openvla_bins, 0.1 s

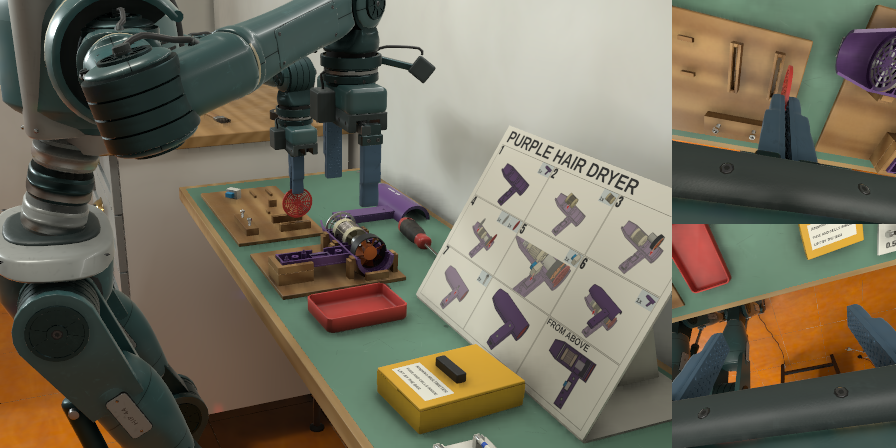R 17 -51 983, 0 94 34, 34 32 -88, 110. L -73 -70 1528, 1 94 34, 36 32 -88, 2. Base. Camera 543, 0 -94 -34

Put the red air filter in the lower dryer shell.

128 128 128 128 128 128 255 136 125 112 128 128 128 0 128 128 128
